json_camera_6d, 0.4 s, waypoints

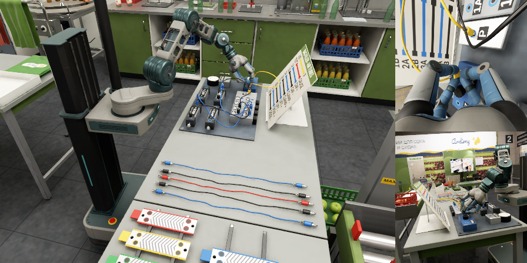R 283 -272 1496, 59 79 15, -37 10 92, 10, tips 0 -20 156, 9 0 151, 0 9 151, -18 0 156. Base. Camera 1584, -1 -81 -59
{"arm": {"position": [0.283, -0.272, 1.496], "rotation": [-0.714, 0.603, -0.357, -0.374, 0.103, 0.922], "gripper": 0.010, "thumb": [0.000, -0.020, 0.156], "index": [0.009, 0.000, 0.151], "middle": [0.000, 0.009, 0.151], "ring": [-0.018, 0.000, 0.156]}, "base": [0.000, 0.000, 0.000]}

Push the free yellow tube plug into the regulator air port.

{"arm": {"position": [0.283, -0.269, 1.498], "rotation": [-0.714, 0.601, -0.359, -0.378, 0.101, 0.920], "gripper": 0.000, "thumb": [0.001, -0.004, 0.148], "index": [-0.004, 0.000, 0.143], "middle": [0.000, -0.003, 0.143], "ring": [0.001, -0.007, 0.145]}, "base": [0.000, 0.000, 0.000]}
